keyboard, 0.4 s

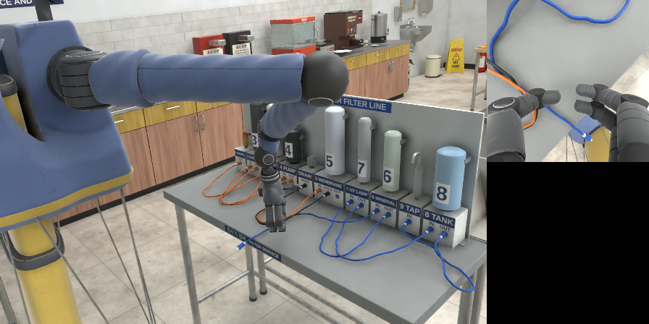R 67 743 1288, 14 99 0, -25 4 -97, 22, tips 0 -23 158, 15 22 160, -15 22 160. Camera 788, -3 36 93, 100 8 0

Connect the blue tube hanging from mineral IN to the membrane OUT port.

> a83 f8 s7 k1 q34 l6 x1
